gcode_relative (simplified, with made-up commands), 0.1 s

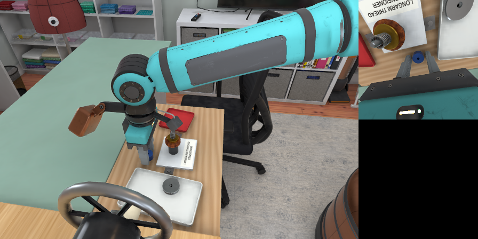R 877 455 766, 0 0 -100, -35 94 0, 37. Camera 587 770 1242, 39 -65 -65, -87 -50 -2

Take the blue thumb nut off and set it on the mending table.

G91 G1 X0.0 Y0.0 Z0.0 A0.0 B0.0 C0.0 S43.2
